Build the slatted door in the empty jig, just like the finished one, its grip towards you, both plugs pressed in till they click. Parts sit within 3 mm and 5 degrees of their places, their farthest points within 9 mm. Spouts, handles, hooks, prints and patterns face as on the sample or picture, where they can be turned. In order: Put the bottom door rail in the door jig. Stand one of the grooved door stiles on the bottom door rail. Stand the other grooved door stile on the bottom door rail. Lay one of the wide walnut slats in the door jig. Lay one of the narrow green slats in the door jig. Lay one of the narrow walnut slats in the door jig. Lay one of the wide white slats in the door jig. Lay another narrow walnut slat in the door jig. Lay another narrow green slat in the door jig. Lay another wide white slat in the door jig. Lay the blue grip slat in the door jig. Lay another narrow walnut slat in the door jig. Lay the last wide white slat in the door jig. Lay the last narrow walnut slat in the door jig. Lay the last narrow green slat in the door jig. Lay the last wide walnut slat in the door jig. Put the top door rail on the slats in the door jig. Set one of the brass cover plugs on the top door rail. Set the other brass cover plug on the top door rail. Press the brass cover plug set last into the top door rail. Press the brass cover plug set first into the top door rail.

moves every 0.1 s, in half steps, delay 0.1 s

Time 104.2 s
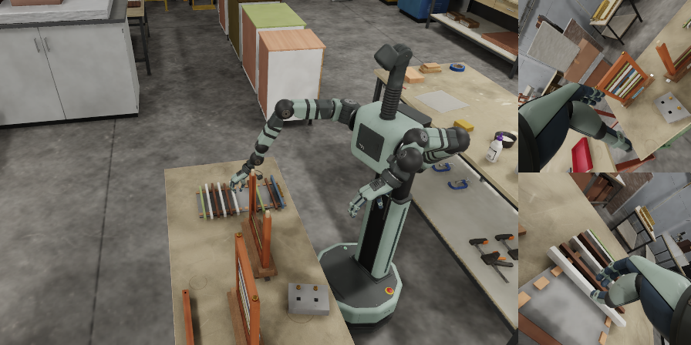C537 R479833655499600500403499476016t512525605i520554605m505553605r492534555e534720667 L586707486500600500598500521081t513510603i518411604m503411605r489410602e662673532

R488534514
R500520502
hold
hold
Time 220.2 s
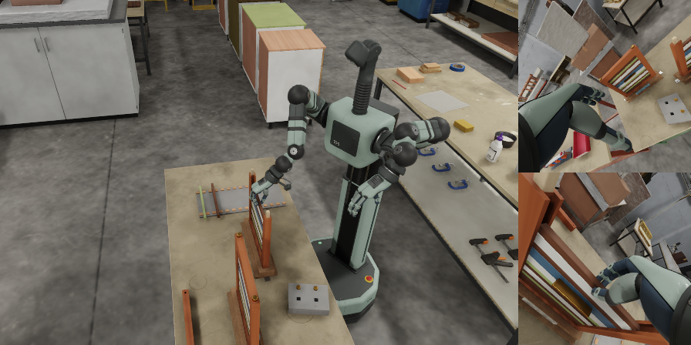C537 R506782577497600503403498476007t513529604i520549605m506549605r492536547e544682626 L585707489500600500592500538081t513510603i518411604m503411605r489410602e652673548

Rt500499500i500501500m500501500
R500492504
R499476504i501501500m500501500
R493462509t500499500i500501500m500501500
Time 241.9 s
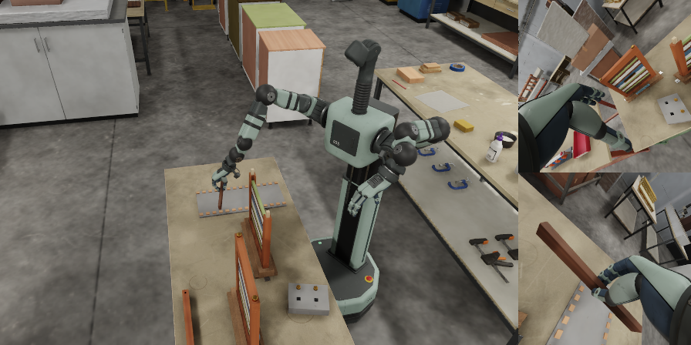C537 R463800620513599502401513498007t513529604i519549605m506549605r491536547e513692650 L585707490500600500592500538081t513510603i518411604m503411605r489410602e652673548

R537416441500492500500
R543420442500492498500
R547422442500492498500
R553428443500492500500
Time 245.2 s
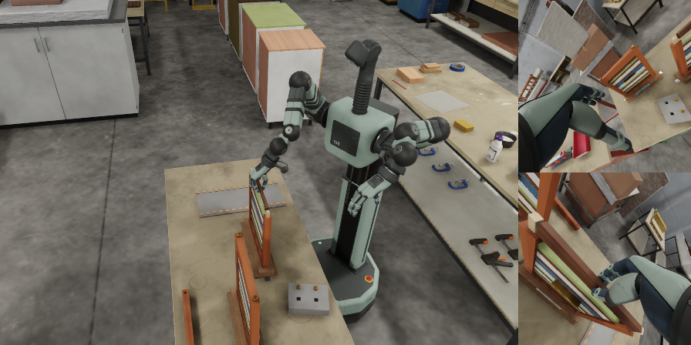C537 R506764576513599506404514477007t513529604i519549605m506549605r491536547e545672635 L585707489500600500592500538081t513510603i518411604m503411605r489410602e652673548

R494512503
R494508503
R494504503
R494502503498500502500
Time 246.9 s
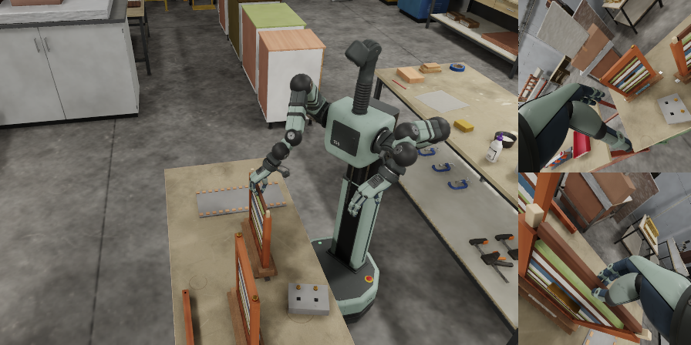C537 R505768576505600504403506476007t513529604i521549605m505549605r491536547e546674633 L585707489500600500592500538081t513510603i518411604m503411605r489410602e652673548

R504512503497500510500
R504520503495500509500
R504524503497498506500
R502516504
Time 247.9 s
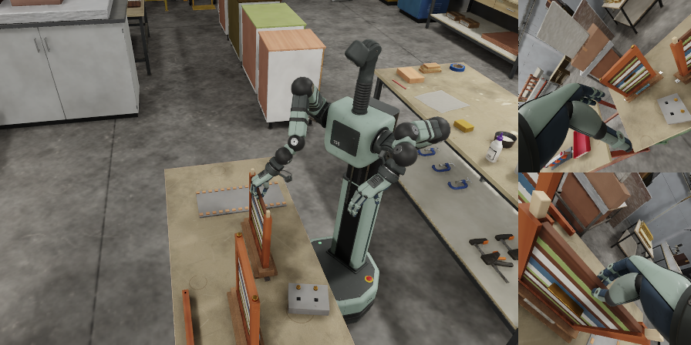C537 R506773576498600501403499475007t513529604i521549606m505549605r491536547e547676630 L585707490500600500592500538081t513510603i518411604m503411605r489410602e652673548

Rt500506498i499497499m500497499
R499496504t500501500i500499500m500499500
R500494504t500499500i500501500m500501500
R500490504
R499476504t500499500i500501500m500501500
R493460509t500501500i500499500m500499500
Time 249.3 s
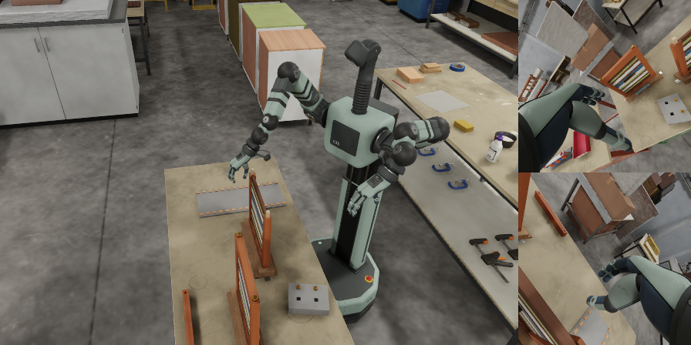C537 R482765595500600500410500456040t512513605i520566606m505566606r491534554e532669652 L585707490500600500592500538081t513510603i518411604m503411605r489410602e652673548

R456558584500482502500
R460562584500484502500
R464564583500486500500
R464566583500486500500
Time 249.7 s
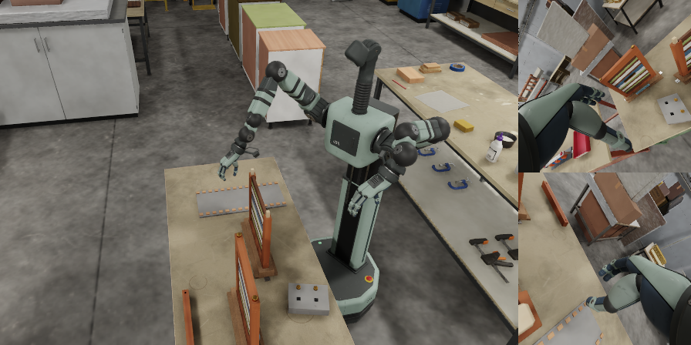C537 R473775611500600500416500446042t512512605i520567606m505567606r492534555e520675665 L585707490500600500592500538081t513510603i518411604m503411605r489410602e652673548

R464564585500486502500
R468562583500486502500
R470562584500486500500e465556557
R470560586502486500500e471556556
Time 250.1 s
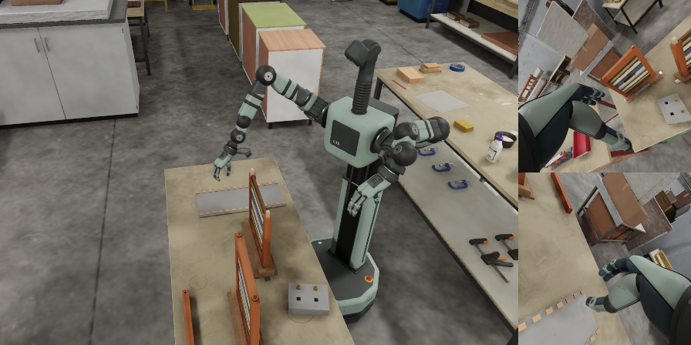C537 R465789628500600500422500437042t512512605i520567606m505567606r492534555e510685677 L585707490500600500592500538081t513510603i518411604m503411605r489410602e652673548

R473560588502488502500
R473560588500488502500
R475560588500490500500
R477558588500490500500
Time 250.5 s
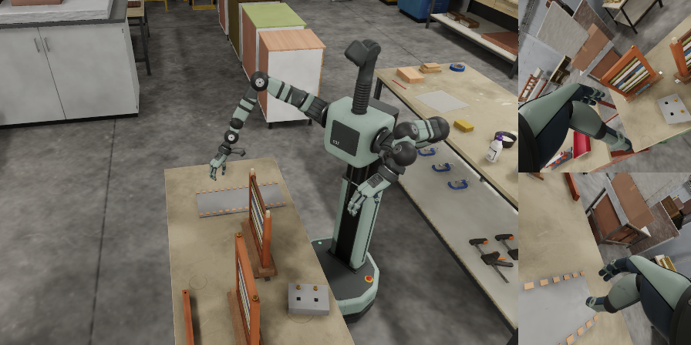C537 R458803647500600500429500429042t512512605i520567606m505567606r492534555e505697689 L585707490500600500592500538081t513510603i518411604m503411605r489410602e652673548

R479558589500490500500
R479556591500492502500
R481552587500494502500
R484548581500494500500
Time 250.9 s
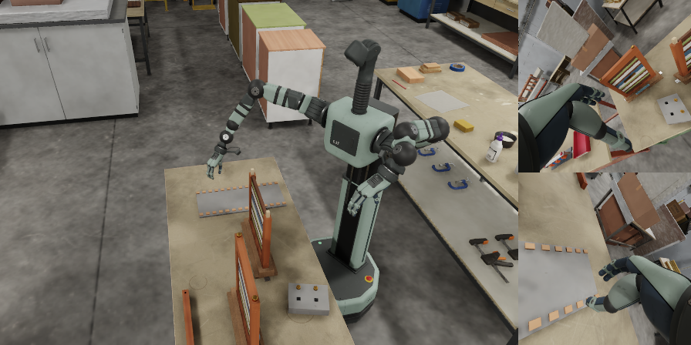C537 R452816666501600500435500424042t512512605i520567606m505567606r492534555e502712698 L585707490500600500592500538081t513510603i518411604m503411605r489410602e652673548

R490536562500494500500
R493522541
R496508519
R500500504
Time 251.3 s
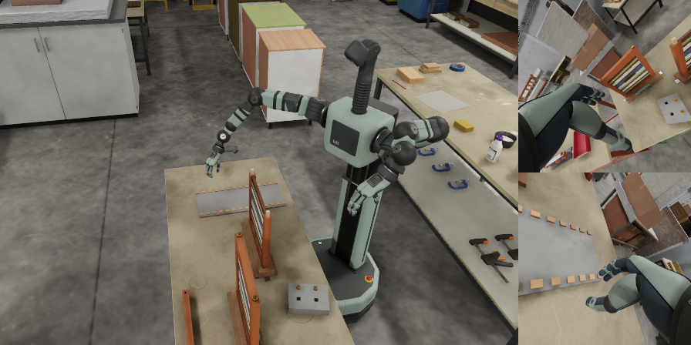C537 R447826682500600500439500421042t512512605i520567606m505567606r492534555e503724704 L584706490500600500592500538081t513510603i518411604m503411605r489410602e651673548

R504498500
hold
hold
hold
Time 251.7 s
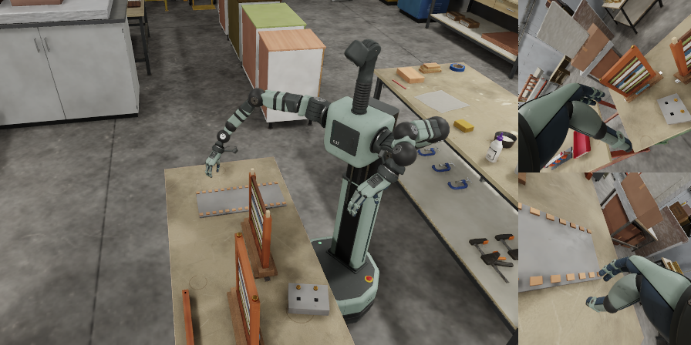C537 R447827683500600500438500421042t512512605i520567606m505567606r492534555e503725704 L585707490500600500592500538081t513510603i518411604m503411605r489410602e651673548

R504498498
hold
R504496498
hold
hold
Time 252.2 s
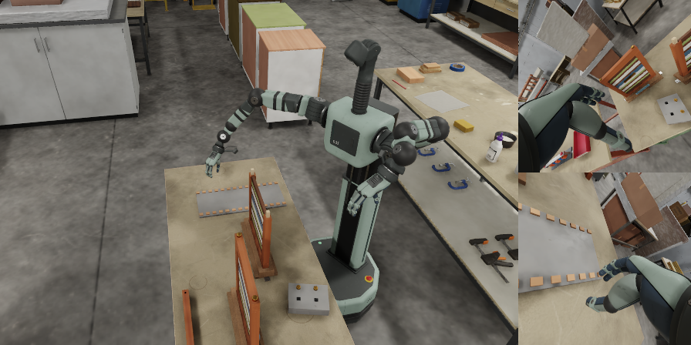C537 R447827682500600500438500421042t512512605i520567606m505567606r492534555e503724704 L585707490500600500592500538081t513510603i518411604m503411605r489410602e651673548

hold
B499499500
B496496502
B492491504
B488486506
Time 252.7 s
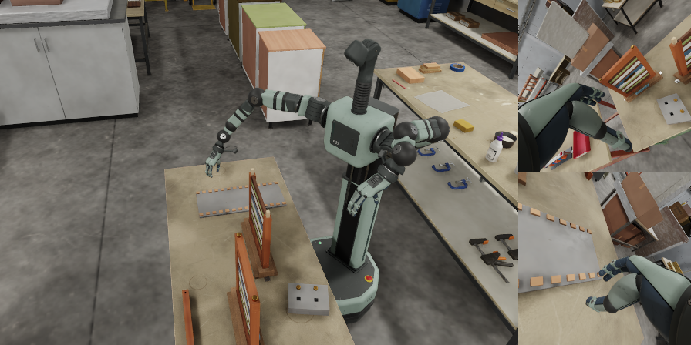C537 R447827682500600500439500421042t512512605i520567606m505567606r492534555e503724705 L585707490500600500592500538081t513510603i518411604m503411605r489410602e652673549

B484481508
B479477511
B476473513
B472469514
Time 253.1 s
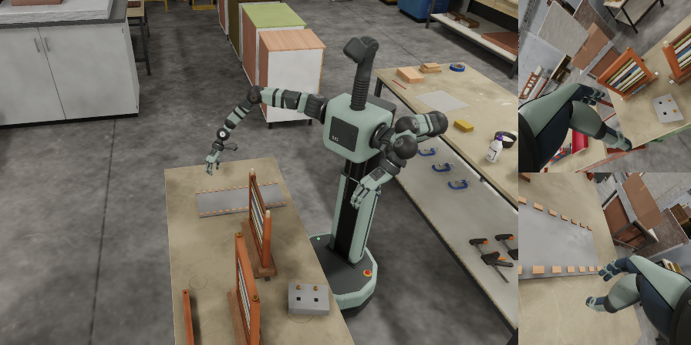C537 R446827689500600500441500420042t512512605i520567606m505567606r492534555e501724712 L589707500500600500591500541081t513510603i518411604m503411605r489410602e654673561

B470465515
B467462517
B464458519
B460455520
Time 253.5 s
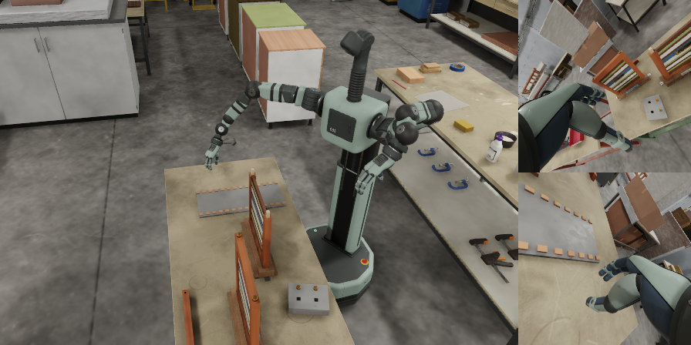C537 R445826699500600500444500417042t512512605i520567606m505567606r492534555e498724727 L595707516500600500590500544081t513510603i518411604m503411605r489410602e658673582

B459453521
B457450523
B456448523
B455448523
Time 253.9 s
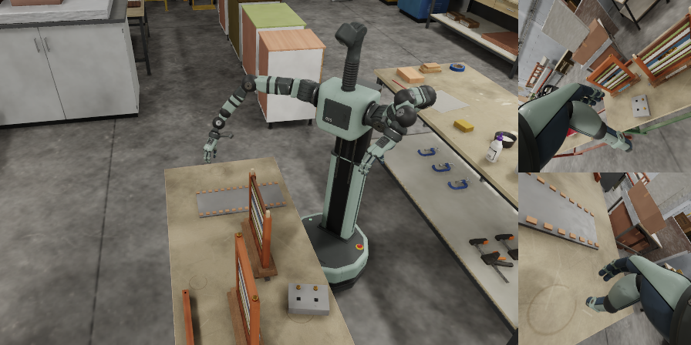C537 R441826717500600500450500413042t512512605i520567606m505567606r492534555e492724746 L604707546500600500586500551081t513510603i518411604m503411605r489410602e662673613

B453446524
B453446525
B454447524
B454447524
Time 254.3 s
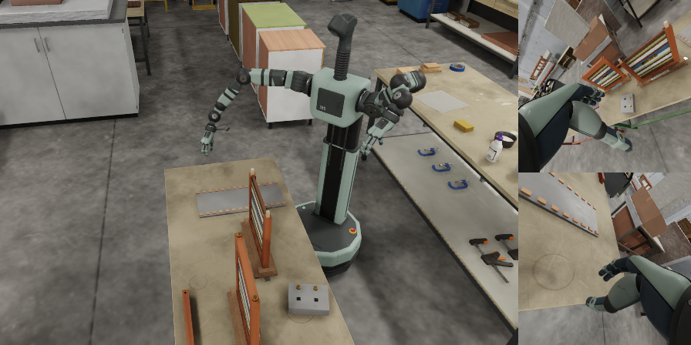C537 R436827732500600500456500410042t512512605i520567606m505567606r492534555e484724768 L609707572500600500583500556081t513510603i518411604m503411605r489410602e663673647

B455447523
B456448523
B457450522
B458452522
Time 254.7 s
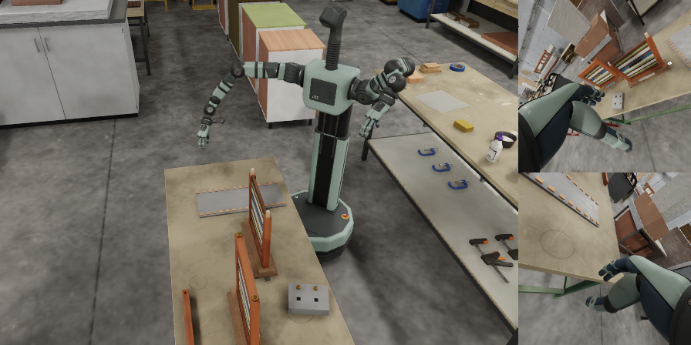C537 R428827752500600500463500407042t512512605i520567606m505567606r492534555e475724788 L614706607500600500578500563081t513510603i518411604m503411605r489410602e662673681

B460455521
B462457519
B466461517
B469464516
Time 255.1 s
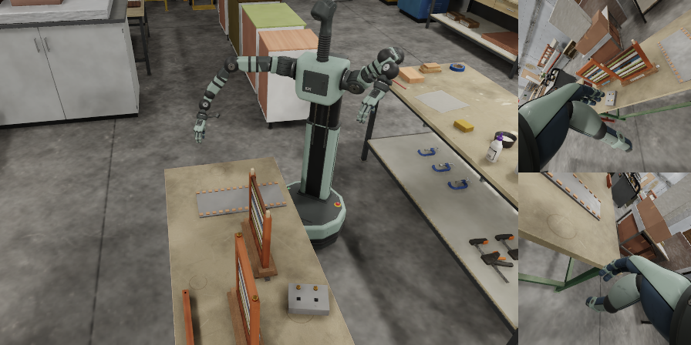C537 R421827767500600500470500405042t512512605i520567606m505567606r492534555e465724806 L616706634500600500573500568081t513510603i518411604m503411605r489410602e659673712

B471467515
B475472513
B479476511
B482480509
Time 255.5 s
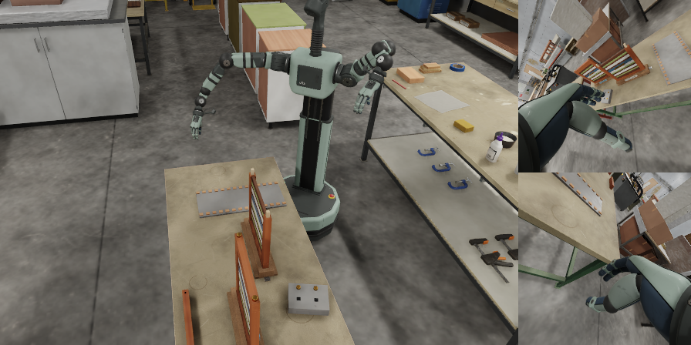C537 R416827776501600500474500404042t512512605i520567606m505567606r492534555e458724818 L616707651500600500570500571081t513510603i518411604m503411605r489410602e655673732

B486485507
B491490505
B495494503
hold
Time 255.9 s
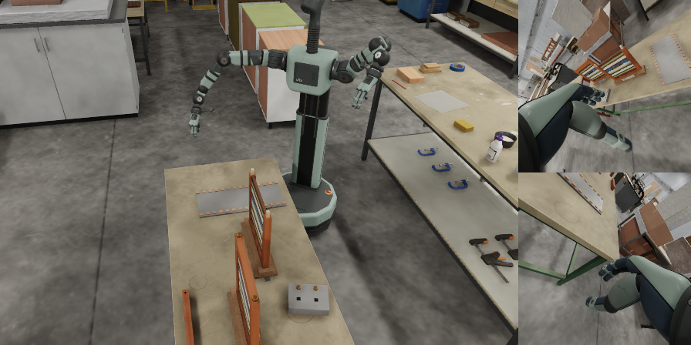C537 R412827782501600500476500403042t512512605i520567606m505567606r492534555e454724824 L616706663500600500569500573081t513510603i518411604m503411605r489410602e653673743

hold
hold
R502498504
hold
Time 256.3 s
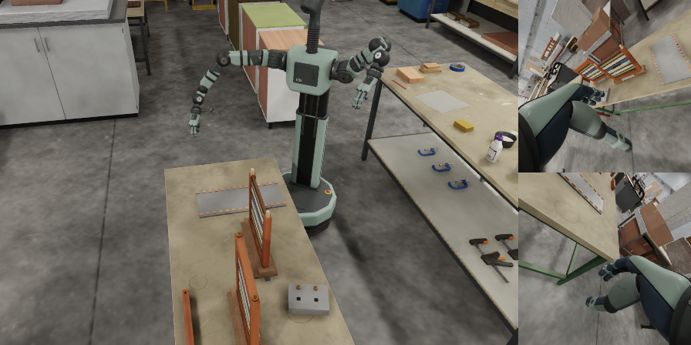C537 R412827781500600500476500403042t512512605i520567606m505567606r492534555e454724824 L616707663500600500568500573081t513510603i518411604m503411605r489410602e653673744

hold
hold
hold
hold
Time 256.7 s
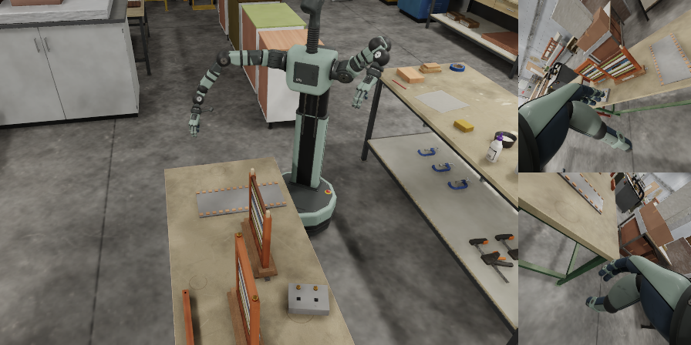C537 R412827782500600500476500403042t512512605i520567606m505567606r492534555e454724824 L616706663500600500568500573081t513510603i518411604m503411605r489410602e653673744

B500499501
B500496502
B501492504
B502488505
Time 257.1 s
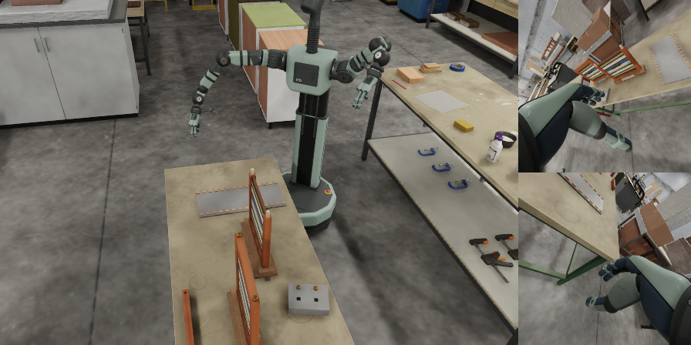C537 R412827781500600500477500403042t512512605i520567606m505567606r492534555e453724824 L617707663500600500568500573081t513510603i518411604m503411605r489410602e653673744

B502485507
B502482509
B502478511
B503475512
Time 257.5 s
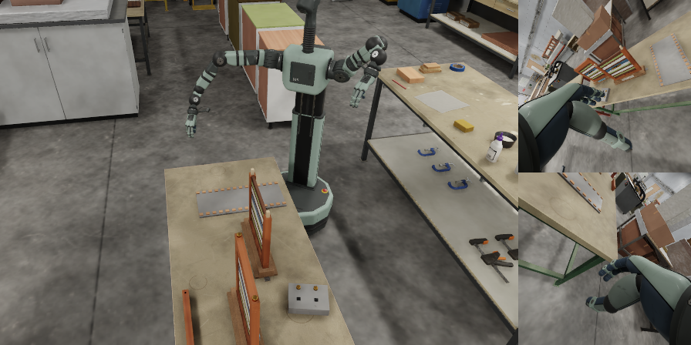C537 R408827780500600500478500402042t512512605i520567606m505567606r492534555e447724823 L614707665500600500567500574081t513510603i518411604m503411605r489410602e648673747

B503472513
B504468515
B504465517
B504463518
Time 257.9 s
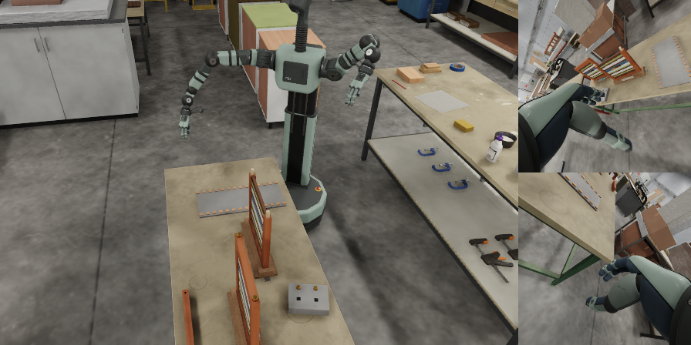C537 R397826776500600500483500401042t512512605i520567606m505567606r492534555e435724821 L609707671500600500563500577081t513510603i518411604m503411605r489410602e640673754

B505460519
B505457521
B506454522
B506451524
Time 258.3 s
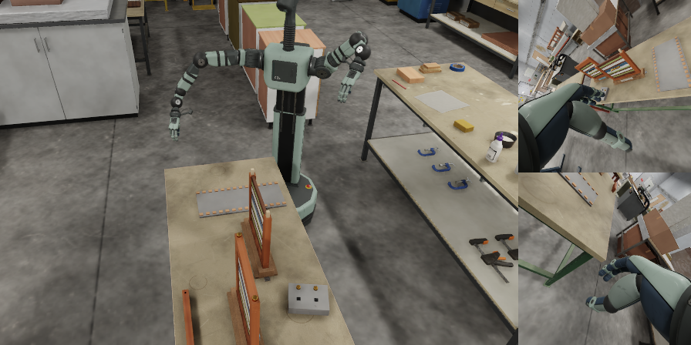C537 R385827771500600500488500401042t512512605i520567606m505567606r492534555e418724817 L601707677500600500559500580081t513510603i518411604m503411605r489410602e627673762

B506449525
B506448525
B507445526
B508443528
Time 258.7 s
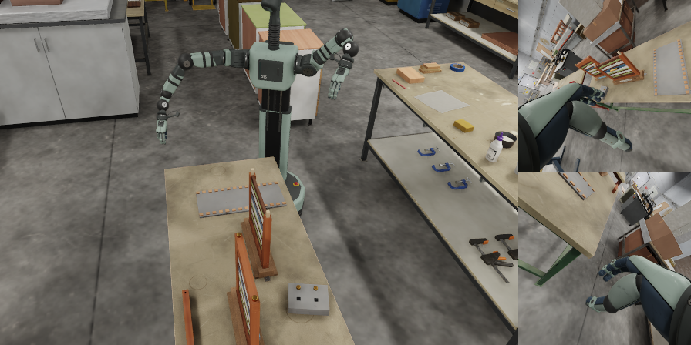C537 R368827762500600500495500400042t512512605i520567606m505567606r492534555e398724811 L591707685500600500553500585081t513510603i518411604m503411605r489410602e609673772

B508440529
B508439529
B508438530
B508437531
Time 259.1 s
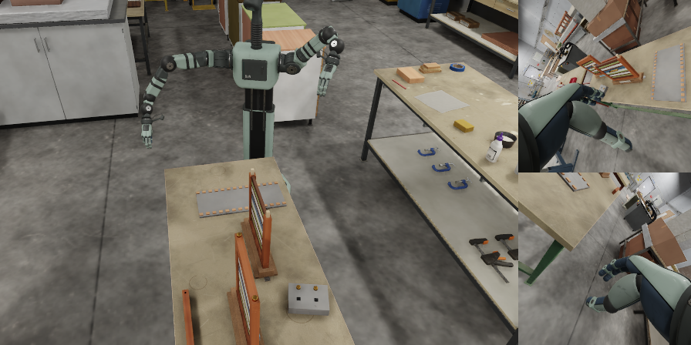C537 R347827749500600500505500400042t512512605i520567606m505567606r492534555e374724801 L576707693500600500545500589081t513510603i518411604m503411605r489410602e588673781

B508437531
B509435531
B509434532
B508434532
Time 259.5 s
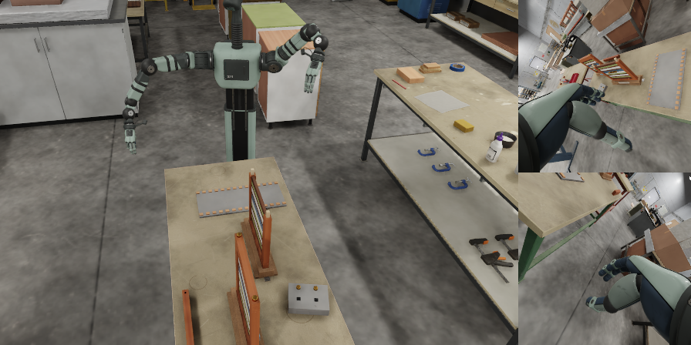C537 R327826734500600500515500401042t512512605i520567606m505567606r492534555e349724789 L561707701500600500536500593081t513510603i518411604m503411605r489410602e565673789

B509433533
B509433532
B509433532
B509433532
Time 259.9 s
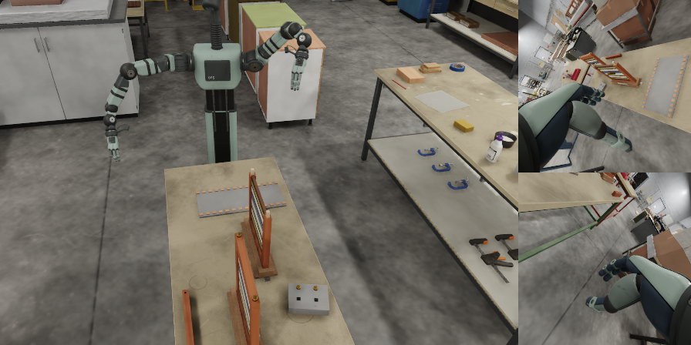C537 R309827716501600500525500403042t512512605i520567606m505567606r492534555e325724773 L544706707500600500526500596081t513510603i518411604m503411605r489410602e539673795

B509434532
B508434532
B508434532
B509435532
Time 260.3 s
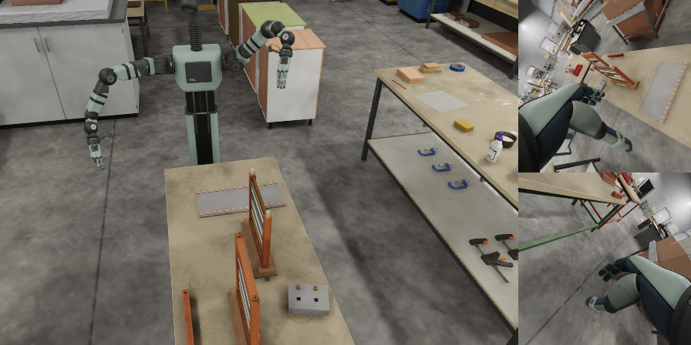C537 R294827699501600500533500406042t512512605i520567606m505567606r492534555e303724755 L529707711500600500518500598081t513510603i518411604m503411605r489410602e514673799

B509437531
B508438530
B508439529
B507442528
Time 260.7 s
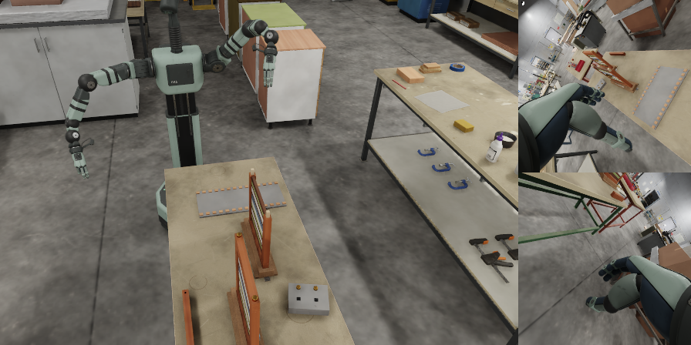C537 R279827679501600500542500409042t512512605i520567606m505567606r492534555e283725736 L513706714500600500508500600081t513510603i518411604m503411605r489410602e489673800

B507444527
B507444527
B507447526
B506450524
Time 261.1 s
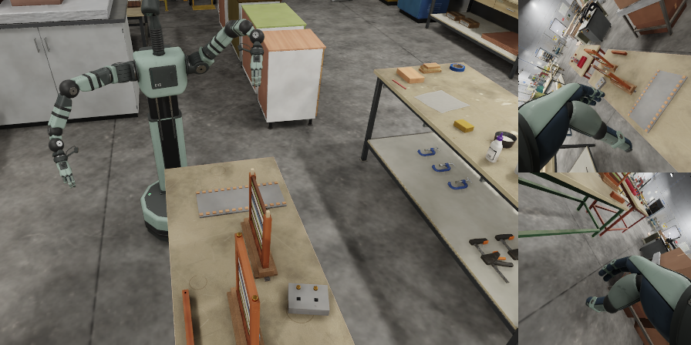C537 R268827660500600500550500413042t512512605i520567606m505567606r492534555e267724717 L498707715500600500499500600081t513510603i518411604m503411605r489410602e466673798

B506451523
B506454523
B505456522
B504460519
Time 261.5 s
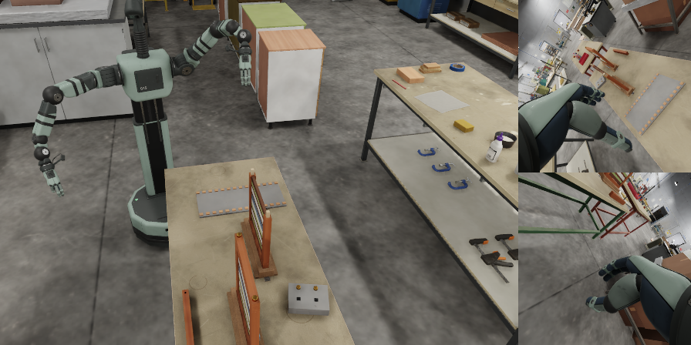C537 R259827641501600500557500418042t512512605i520567606m505567606r492534555e254724700 L483707715500600500491500600081t513510603i518411604m503411605r489410602e448673796

B504463518
B505466517
B504468515
B503471514
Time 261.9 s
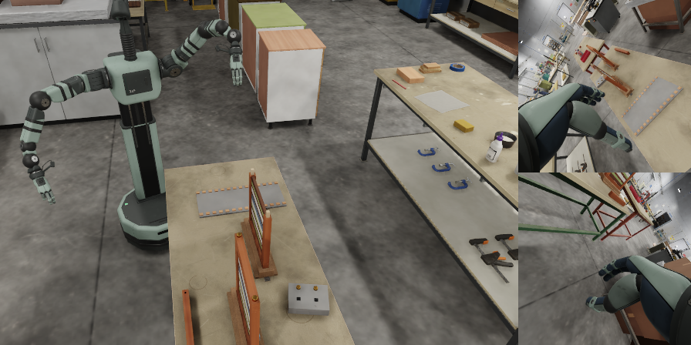C537 R253827628501600500562500421042t512512605i520567606m505567606r492534555e246724686 L473706714500600500485500599081t513510603i518411604m503411605r489410602e433673793

B503475512
B503478511
B502481509
B501485507
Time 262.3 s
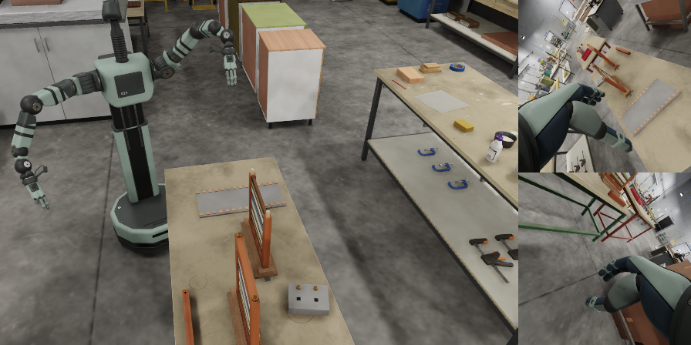C537 R250827618501600500565500424042t512512605i520567606m505567606r492534555e240724677 L466706713500600500481500598081t513510603i518411604m503411605r489410602e423673790

B501489505
B501492504
B501495503
hold
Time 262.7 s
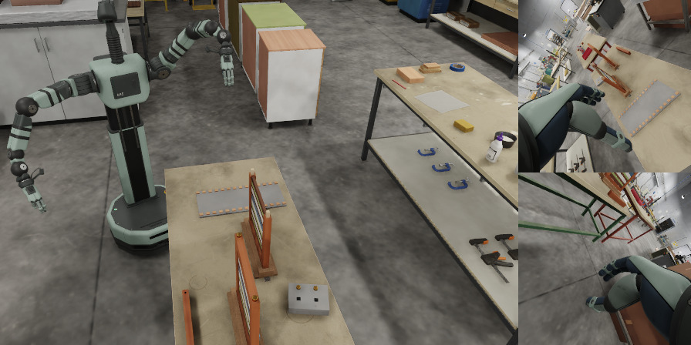C537 R249827614500600500566500425042t512512605i520567606m505567606r492534555e238724672 L463706713500600500480500598081t513510603i518411604m503411605r489410602e419673789

hold
hold
hold
hold
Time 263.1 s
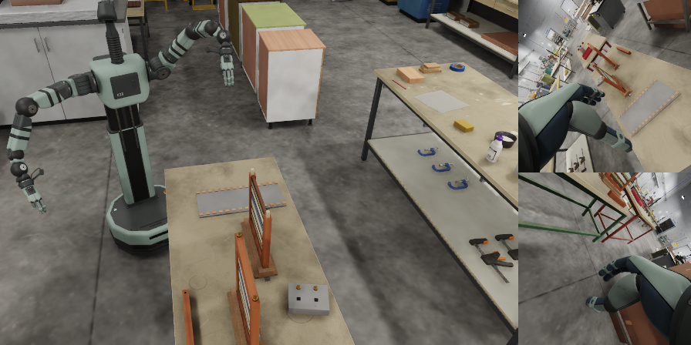C537 R249827613500600500566500425042t512512605i520567606m505567606r492534555e238724672 L463707712500600500479500598081t513510603i518411604m503411605r489410602e418673789

hold
hold
B502496504
B506491509
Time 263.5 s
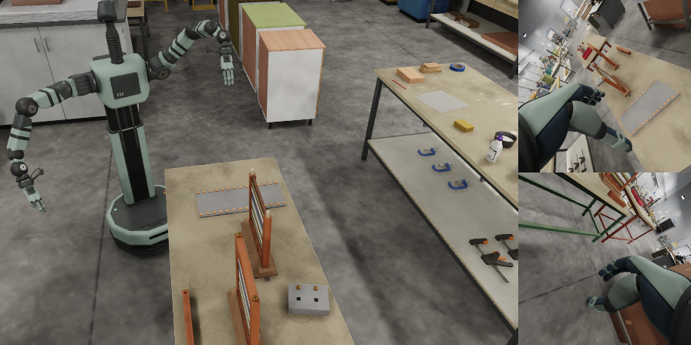C537 R249827613500600500566500425042t512512605i520567606m505567606r492534555e238724672 L463707712500600500480500598081t513510603i518411604m503411605r489410602e418673789

B509485514
B512480519
B516475524
B519470529
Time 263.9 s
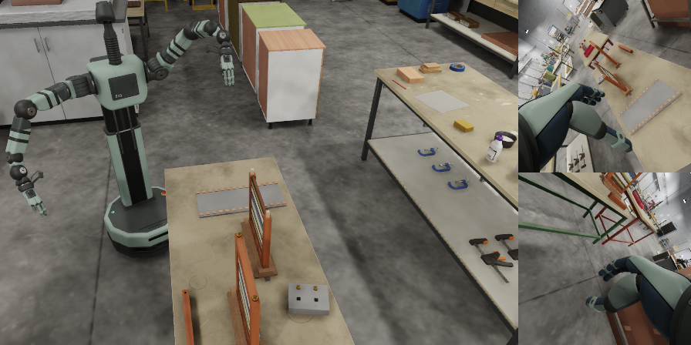C537 R252826607500600500568500427042t512512605i520567606m505567606r492534555e239725662 L463707713500600500476500597081t513510603i518411604m503411605r489410602e415673787

B521466533
B524462537
B527458541
B530455544
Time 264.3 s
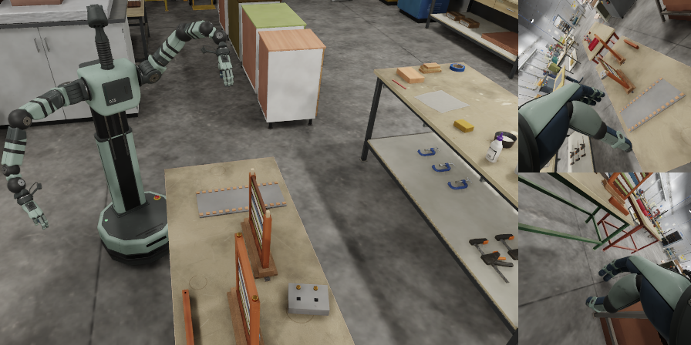C537 R261827587500600500575500434042t512512605i520567606m505567606r492534555e244725640 L461707712500600500467500595081t513510603i518411604m503411605r489410602e406673781

B532452547
B533449550
B535447553
B537444556
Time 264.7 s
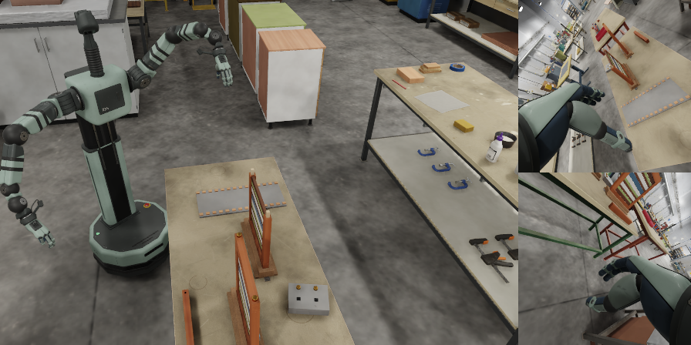C537 R281827555500600500585500447042t512512605i520567606m505567606r492534555e254725608 L459707711500600500453500588081t513510603i518411604m503411605r489410602e394673771

B538443557
B539441558
B539441558
B540440559
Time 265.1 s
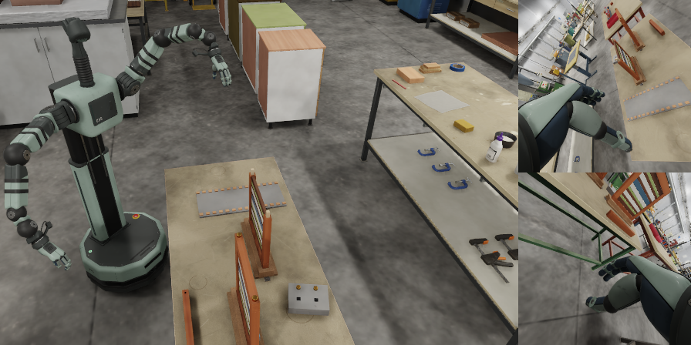C537 R309827525500600500593500462042t512512605i520567606m505567606r492534555e273725572 L456706710500600500438500578081t513510603i518411604m503411605r489410602e382673758

B540441558
B540441559
B539442558
B538444556
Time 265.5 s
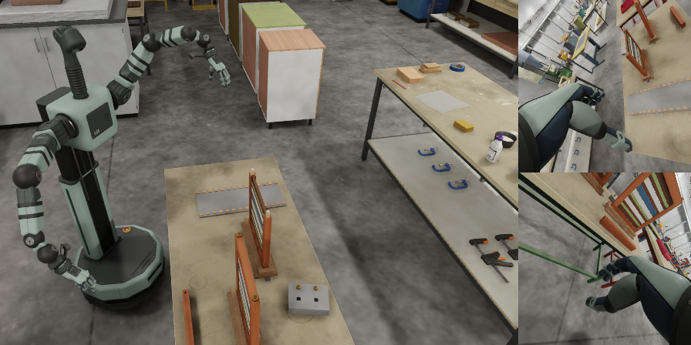C537 R343827499500600501598500480042t512512605i520567606m505567606r492534555e299724539 L454706708500600500425500566081t513510603i518411604m503411605r489410602e372673742

B536446553
B534448551
B532450549
B530454545
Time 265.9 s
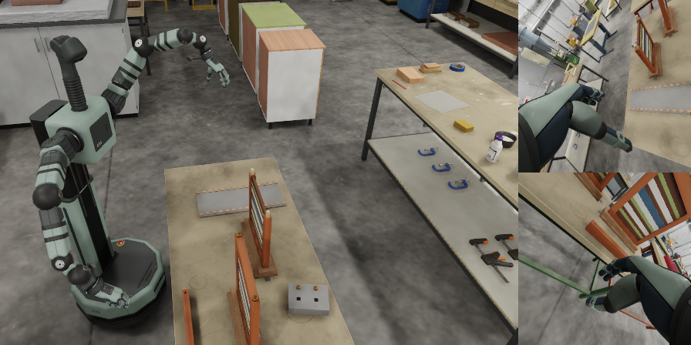C537 R378827481500600501600500497042t512512605i520567606m505567606r492534555e328724513 L452707705500600500415500552081t513510603i518411604m503411605r489410602e366673725

B528457542
B525461538
B522465535
B519469530
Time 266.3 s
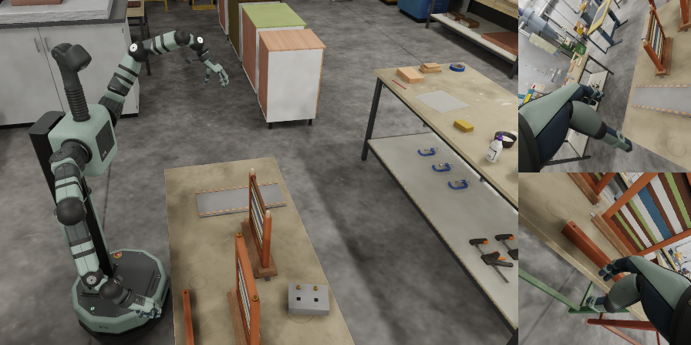C537 R404827472500600501600500509042t512512605i520567606m505567606r492534555e353724497 L452707703500600500409500542081t513510603i518411604m503411605r489410602e363673712

B517474526
B513479521
B510484516
B507489510
